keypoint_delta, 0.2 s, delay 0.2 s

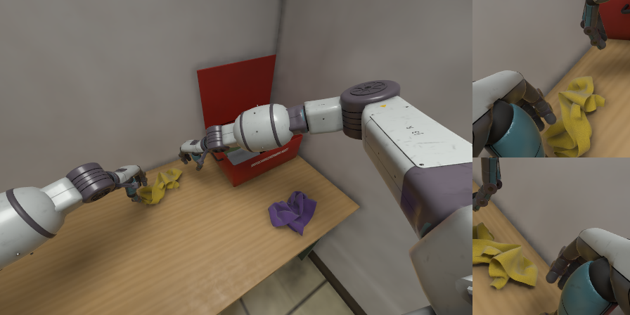R -202 616 573, -13 99 9, -83 -16 54, 46, tips 22 26 153, 30 92 154, 6 93 154. L -384 608 420, -1 100 3, 15 3 -99, 54, tips 22 -21 153, 30 -95 155, 5 -96 155. Base. Head -12 45. Camera 1546, 0 71 71, 100 0 0

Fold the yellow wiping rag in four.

R468542505463500524470482508t500501500i500499501m500499500 L500500500500501495499501504t500500500i500500500m500500500 B500500500
